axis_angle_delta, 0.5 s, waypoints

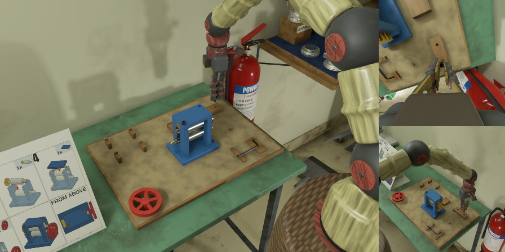R 688 -254 100, 1 -1 -100, 88 -47 1, 10. Base. Camera -43 548 880, 56 -51 -65, -69 -73 -2

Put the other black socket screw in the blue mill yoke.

position: -3.0 6.7 9.5; rotation: 0.00 0.01 1.00 41.6; gripper: 0.0
base: 0.0 0.0 0.0
